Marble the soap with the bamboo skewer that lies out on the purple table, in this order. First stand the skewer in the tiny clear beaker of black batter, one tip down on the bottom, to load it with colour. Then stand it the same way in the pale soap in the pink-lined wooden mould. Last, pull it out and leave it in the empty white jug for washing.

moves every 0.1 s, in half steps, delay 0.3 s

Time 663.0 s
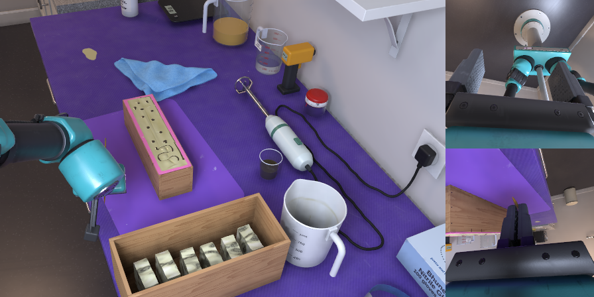C542 R453687420491582557401500483002 L383580442500600500553500415094

R520446506496494490500
R532428511494488480500
R542426515493484474500
R546434517491482470500
R546446515491482470500
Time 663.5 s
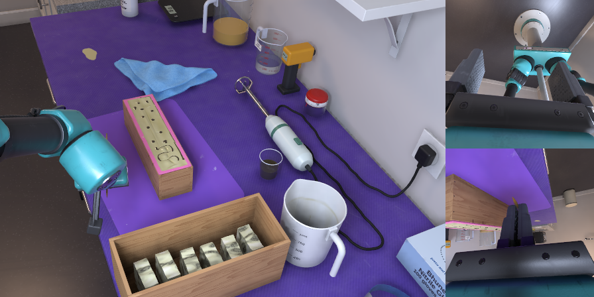C542 R455681420492583556402503481002 L383580442500600500553500415094

R544454515491482470500
R544458515489482470500
R544464515487482470500
R544466515487480470500
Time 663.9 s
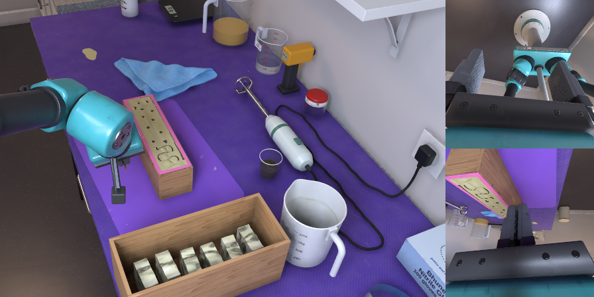C542 R466666424504587549409524465002 L383580442500600500553500415094

R544468517489480472500
R546470515489480472500
R548472515487480472500
R546474517485480472500
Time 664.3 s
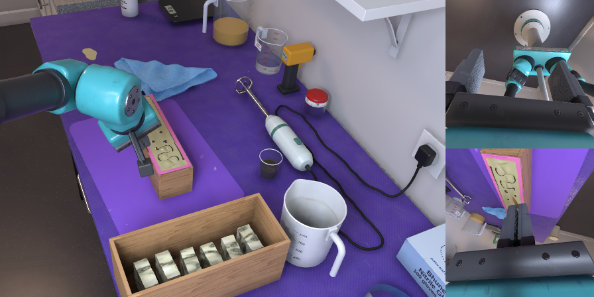C542 R474659427516589543421537452002 L383580442500600500553500415094

R548474517485480472500
R548476517487480472500
R548478517487478474500
R548480517487478474500
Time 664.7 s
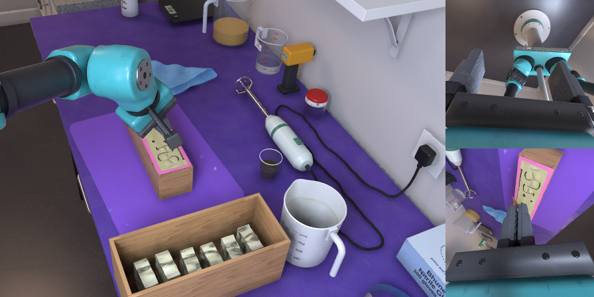C542 R484652430528589537438546436002 L383580442500600500553500415094

R548480517487480472500
R546482517487478472500
R546484519487478472500
R546486517487480472500
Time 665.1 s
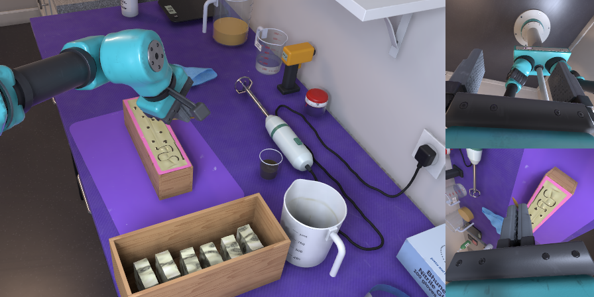C542 R495647434540586533460549422002 L383580442500600500553500415094

R544488517487480472500
R542490515487480472500
R540492515487480474500
R538492515487480472500
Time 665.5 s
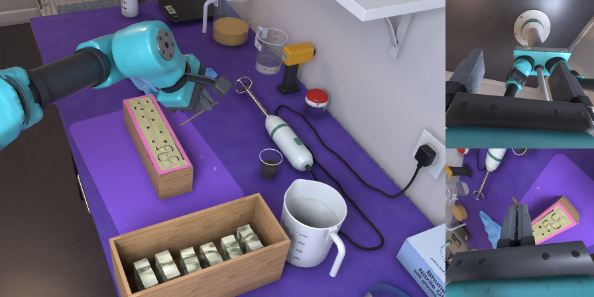C542 R505644438552580532483546413002 L383580442500600500553500415094

R536494515487480472500
R534494513487480472500
R532498513487480472500
R528500513487482470500
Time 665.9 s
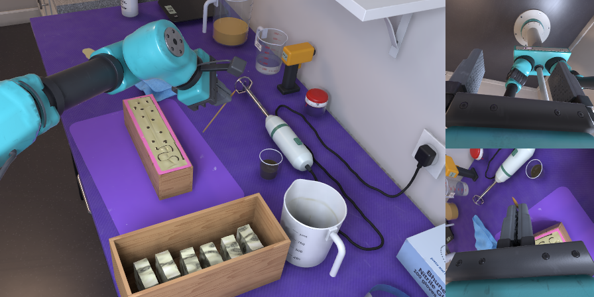C542 R514642442564570533509535407002 L383580442500600500553500415094

R526500511487482470500
R526500509485482472500
R520504508485486474500
R514504508486488478500
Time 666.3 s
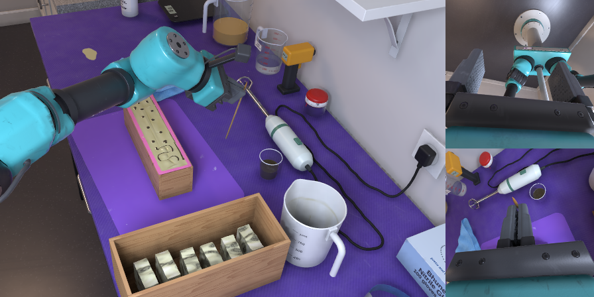C542 R521641444573559536529521407002 L383580442500600500553500415094

R512504504490490482500
R510502502494494486500
R504502502496496492500
hold
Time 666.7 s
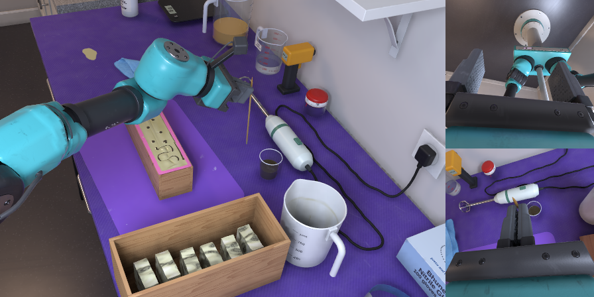C542 R525642446579549538541504409002 L383580442500600500553500415094

hold
R518504500
R536510501
R548522503
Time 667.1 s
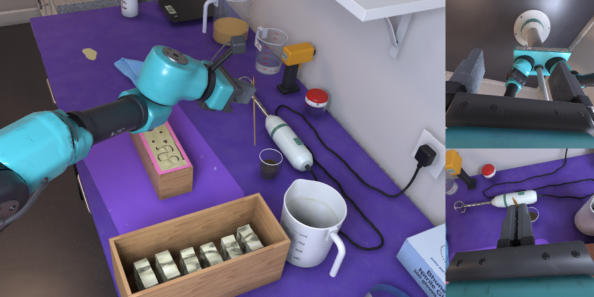C542 R526642446580546539543500410002 L383580442500600500553500415094

R548530503
R532546503
R514556502500500500500
R506560502
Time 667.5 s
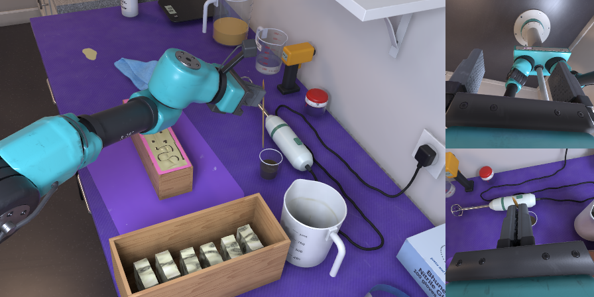C542 R534646446580546539543500410002 L383580442500600500553500415094

R504558502
R502544502
R502532502
R500516500
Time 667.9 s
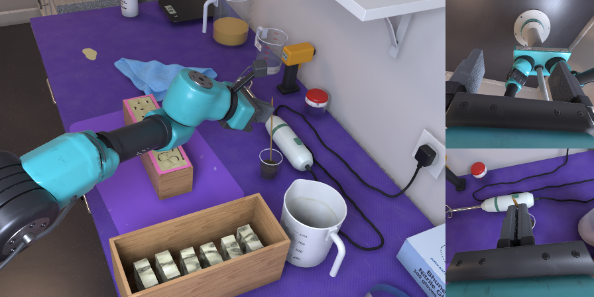C542 R537657447580546538543500410002 L383580442500600500553500415094

R500506500
hold
hold
hold
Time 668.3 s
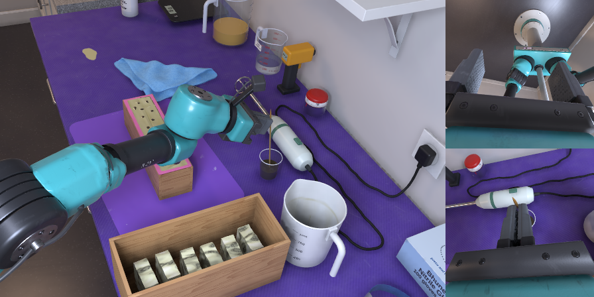C542 R537663447580546538543500410002 L383580442500600500553500415094

R500502500
R500504500
R500506500
R500504502
R500504502
R500506500
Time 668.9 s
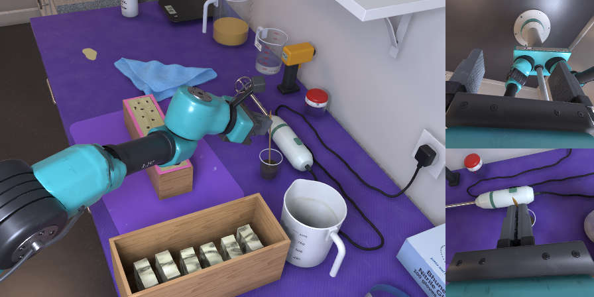C542 R537664447580546538543500410002 L383580442500600500553500415094

R500506500
R502504500
R502504500
R502506500
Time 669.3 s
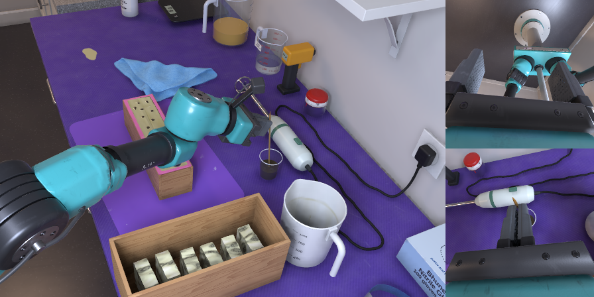C542 R537665447580546538543500410002 L383580442500600500553500415094

R500506500
R500500500
hold
hold
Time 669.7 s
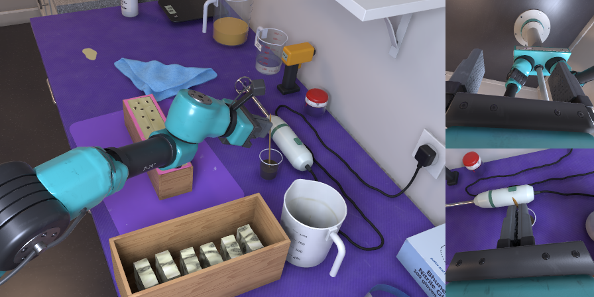C542 R537666447580546539543500410002 L383580442500600500553500415094

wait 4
R498500500
R494500496500502496500
R488500494504502490500
R484504492506500486500
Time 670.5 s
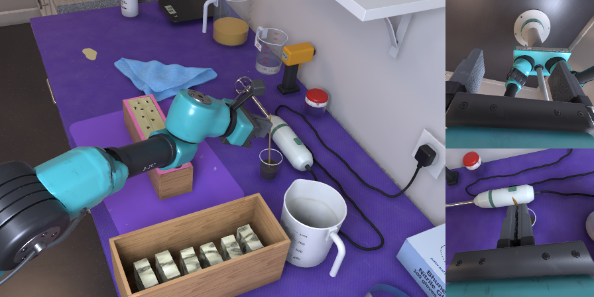C542 R537666447580546539543500410002 L383580442500600500553500415094

R482508492508498484500
R482510492508498482500
R482508490508500482500
R484510492508500486500
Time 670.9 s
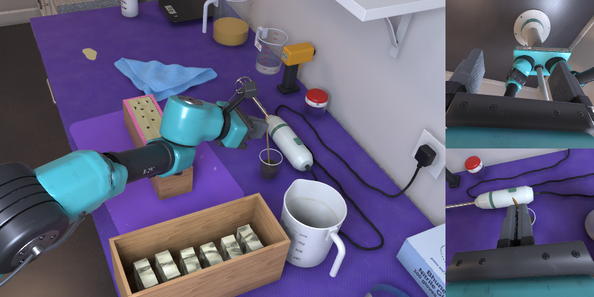C542 R534666446584539539543500410002 L383580442500600500553500415094

R490510494506500488528
R494506498
hold
hold
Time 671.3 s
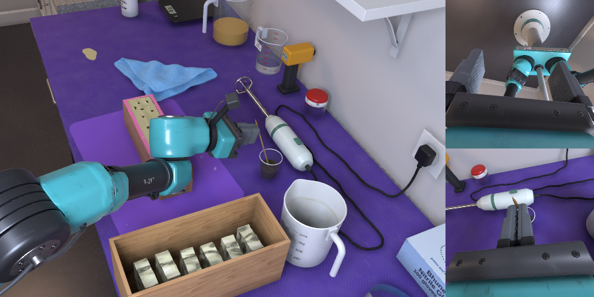C542 R531668444587526541543500410003 L383580442500600500553500415094

hold
hold
hold
hold
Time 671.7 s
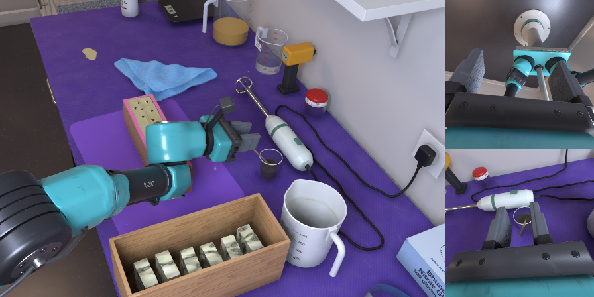C542 R530668444588524541543500410030 L383580442500600500553500415094

hold
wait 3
R500500500500500500470
hold
hold
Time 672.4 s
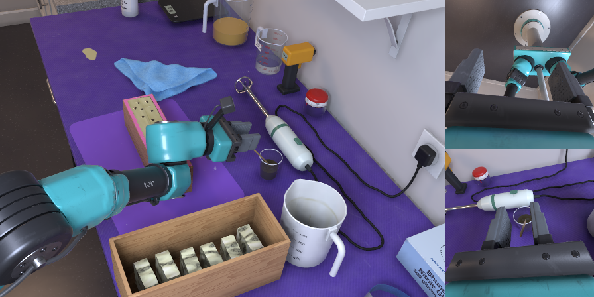C542 R530668444588524541543500410030 L383580442500600500553500415094

hold
hold
hold
hold
